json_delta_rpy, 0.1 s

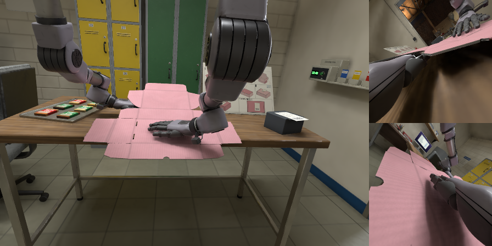R 199 -86 763, 30 28 -91, 38 84 38, 31, tips 55 104 74, 30 143 96, 5 156 99, -20 146 96, -44 122 86. L 404 88 780, 7 -47 -88, -13 87 -47, 30, tips 56 -104 74, 30 -143 97, 5 -153 102, -20 -145 98, -44 -122 86. Base. Camera -476 -131 1097, 94 -1 -33, 1 -100 6

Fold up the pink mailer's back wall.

{"right": {"position": {"x": -1.1, "y": 0.3, "z": -1.0}, "rotation": {"roll": -0.7, "pitch": 1.7, "yaw": -0.1}, "grip": 0.30}, "left": {"position": {"x": -0.8, "y": -0.1, "z": -1.6}, "grip": 0.30}}
